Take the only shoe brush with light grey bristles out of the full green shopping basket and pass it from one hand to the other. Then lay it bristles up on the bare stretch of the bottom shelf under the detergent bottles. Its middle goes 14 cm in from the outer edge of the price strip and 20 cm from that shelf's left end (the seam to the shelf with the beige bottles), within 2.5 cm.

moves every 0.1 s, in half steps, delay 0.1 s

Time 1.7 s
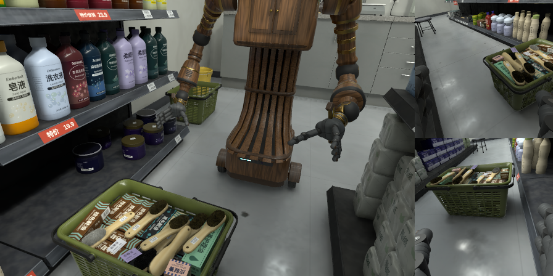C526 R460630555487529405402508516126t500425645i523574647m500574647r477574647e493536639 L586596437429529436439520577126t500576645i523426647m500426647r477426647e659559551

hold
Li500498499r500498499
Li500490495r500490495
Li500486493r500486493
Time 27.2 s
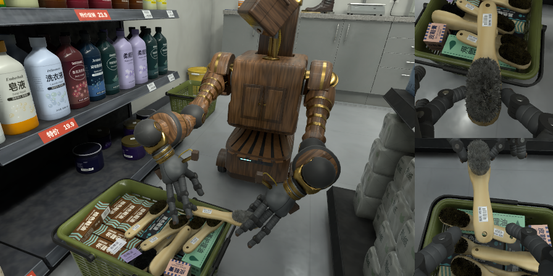C526 R496624403558579481475495403052t500464645i523602629m500534647r477602629e488596494 L533632394437576513525504597037t500529644i523423645m500474646r477422645e599614462

R543524491500498500500t500506499i500499502m500491498r500499502
R545526492t500502500i500501500m500499500r500501500
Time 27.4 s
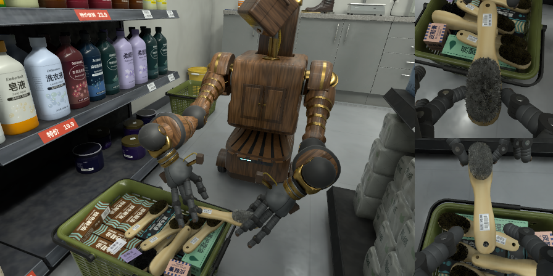C526 R500627402559579482476495403049t500465645i523602629m500532647r477602629e490597493 L533632394437576513525504597037t500529644i523423645m500474646r477422645e599614462

R537524491t500505499i500499501m500493499r500499501
R529520494t500500501i500499500m500503501r500500499
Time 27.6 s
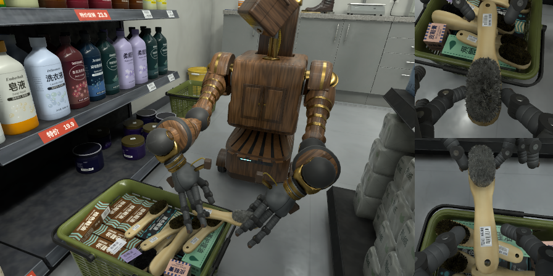C526 R506631401559579482477495403043t500468645i523603629m500529646r477603629e494599493 L533632394437576513525504597037t500529644i523423645m500474646r477422645e599614462

R523516495t500499500i500500499
R514510498i500502498
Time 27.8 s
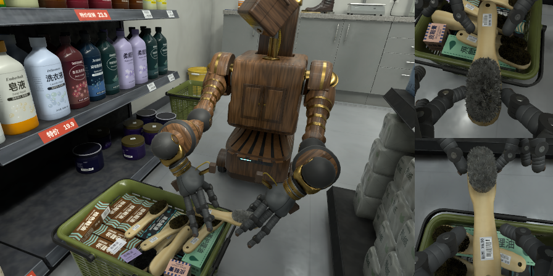C526 R508633400559579482477495403044t500468645i523599632m500529647r477599632e496600493 L533632394437576513525504597037t500529644i523423645m500474646r477422645e599614462

R506502499i500502498r500502498
hold
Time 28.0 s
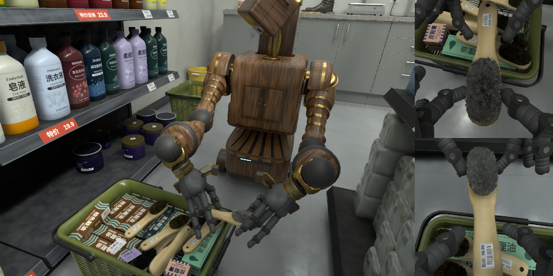C526 R509633400559579482477495403046t500467645i523599633m500531647r477598633e496600493 L533632394437576513525504597037t500529644i523423645m500474646r477422645e599614462

Rr500502498
Ri500502498r500505496
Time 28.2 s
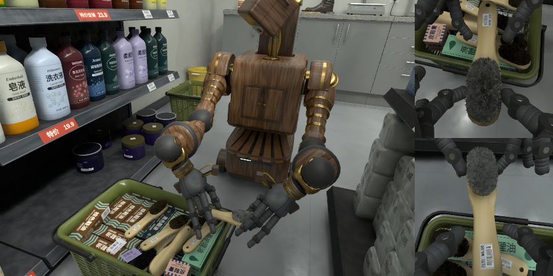C526 R509633400559579482477495403046t500467645i523597634m500531647r477597634e496600493 L533633394437576513525503597037t500529644i523423645m500474646r477422645e598614462

hold
hold
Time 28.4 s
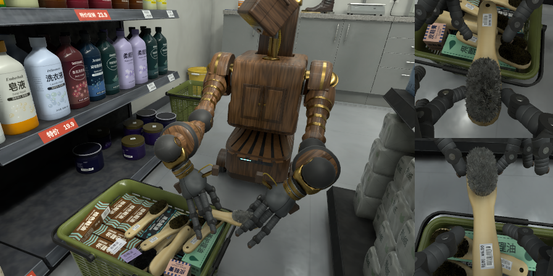C526 R509633400559579482477495403046t500467645i523597634m500531647r477598633e496600493 L533633394437576513525503597037t500529644i523423645m500474646r477422645e599614462

R502496502i500503497 L500498500
R500496502 L498498500
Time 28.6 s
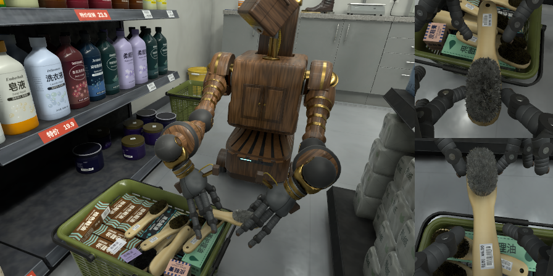C526 R509633400559579482477495403046t500467645i523596635m500531647r477601631e496600493 L534632394437576513525504597037t500529644i523423645m500474646r477422645e599614463

L498498500
hold
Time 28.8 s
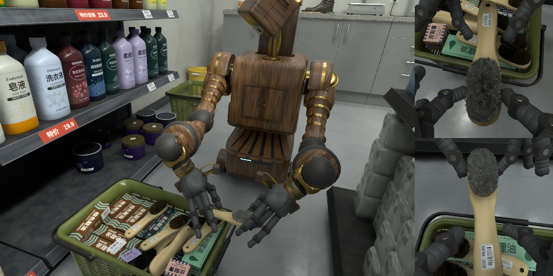C526 R509633400559579482477495403046t500467645i523595636m500531647r477602630e496601493 L533632394437576513525504597037t500529644i523423645m500474646r477422645e599614462

Ri500505496
Rt500504500i500508493m500495500
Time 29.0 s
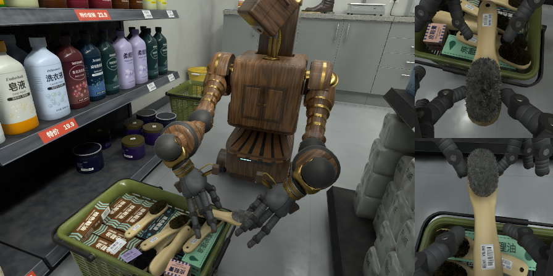C526 R509633400559579482476495403046t500467645i523595636m500531647r477602630e496601493 L533632394437576514525504597037t500529644i523423645m500474646r477422645e599614462

Rt500512500i500507494m500488500
Rm500487500
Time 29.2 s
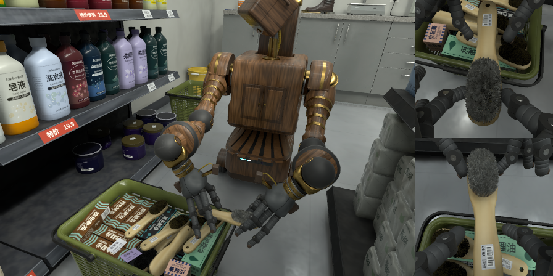C526 R509633400559579482476495403039t500470645i523599632m500527647r477602630e496601493 L533632394437576514525504597037t500529644i523423645m500474646r477422645e598614462

Rt500512500m500488500
Rt500501499m500496498
